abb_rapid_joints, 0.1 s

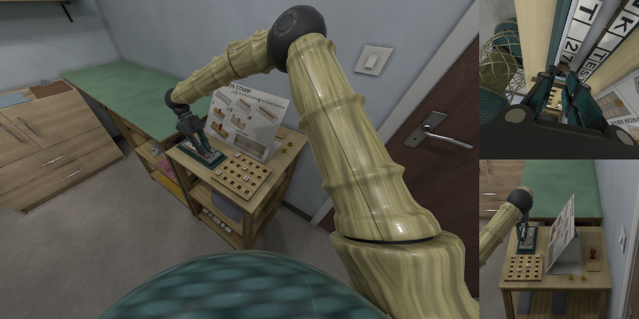R joints 120 -4 48 79 -41 -88 10, 698 113 75, -32 -36 -88, 74 -68 0, 21. Torso joints 516. Head -5 46. Camera 131 -7 566, 70 -6 -71, -8 -100 0
MoveAbsJ [119.8,-4.0,48.0,79.5,-40.6,-87.9,10.1], vmax, fine, tool0;
g_MoveTo 21.0;
Set_torso [516.0];
Set_head [-4.8,45.5];

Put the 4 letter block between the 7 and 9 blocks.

MoveAbsJ [119.7,-4.0,47.9,79.4,-40.7,-87.8,10.2], vmax, fine, tool0;
g_MoveTo 11.4;
